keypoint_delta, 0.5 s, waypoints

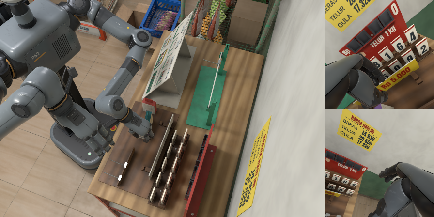R -220 800 346, 0 100 0, 79 0 -61, 96, tips 17 -13 122, 29 106 123, 6 107 125, -18 107 121. L -112 1146 480, 1 100 1, -94 0 33, 21, tips 17 -28 124, 25 -65 125, 6 -65 124, -13 -41 67. Camera 1323, -2 88 47, 100 2 0

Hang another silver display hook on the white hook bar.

L421588418495499500503499496t500500500i500500500m500500500r500500500
